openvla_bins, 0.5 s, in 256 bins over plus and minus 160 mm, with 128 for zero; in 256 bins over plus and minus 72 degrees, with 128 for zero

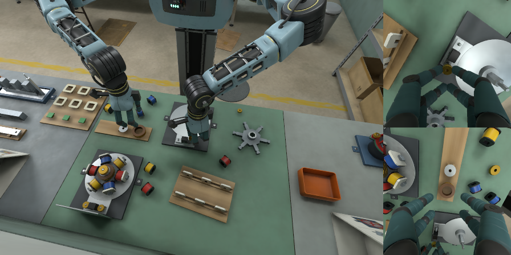R -206 -39 649, 0 53 85, 1 -85 53, 48, tips 19 -32 131, 19 32 131, -19 32 131, -19 -32 131. L 17 30 668, 0 54 84, -31 -80 51, 14, tips 19 15 131, 19 -15 131, -19 -6 129, -19 6 128. Base. Camera 647, 0 -53 -85

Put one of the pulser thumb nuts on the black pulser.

128 128 128 128 128 128 111 128 128 128 128 128 128 128 128 128 128 128 128 128 133 136 128 128 128 0 128 128 128 128 128 128 128 128 128 128 128 128 128 128 128
